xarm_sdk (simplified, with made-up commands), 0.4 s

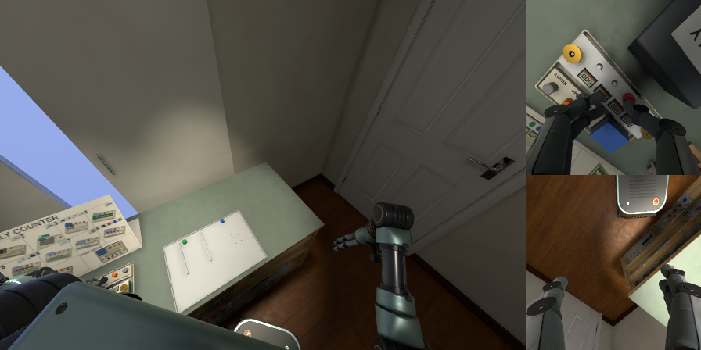R 450 -256 1016, 0 0 -100, 0 100 0, 126, tips 0 -75 146, 12 74 147, -12 74 147. L 98 685 854, 2 -1 -100, -100 6 -2, 26, tips 0 23 145, 12 -21 147, -12 -21 146. Base. Head 14 46. Camera 126 25 1665, 68 16 -72, 23 -97 0
right.set_servo_cartesian([449.6, -256.2, 1016.1, -179.9, 0.1, -180.0])
right.set_gripper_position(850)
right.move_thumb(0.0, -74.9, 145.6)
right.move_index(11.5, 73.7, 146.7)
right.move_middle(-11.5, 73.7, 146.7)
left.set_servo_cartesian([97.6, 684.6, 853.9, -178.7, -0.4, -93.3])
left.set_gripper_position(175)
left.move_thumb(0.0, 22.5, 145.4)
left.move_index(11.5, -20.5, 146.7)
left.move_middle(-11.5, -20.7, 146.4)
base.move(0.0, 0.0, 0.0)
head.move(13.6, 45.9)

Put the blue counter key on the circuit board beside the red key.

right.set_servo_cartesian([453.0, -260.2, 1013.1, -180.1, -0.1, -180.0])
left.set_servo_cartesian([100.5, 681.4, 855.7, -178.9, -0.1, -93.3])
left.set_gripper_position(177)
left.move_index(11.5, -20.7, 146.7)
left.move_middle(-11.5, -20.8, 146.3)
base.move(50.7, -43.1, 0.1)
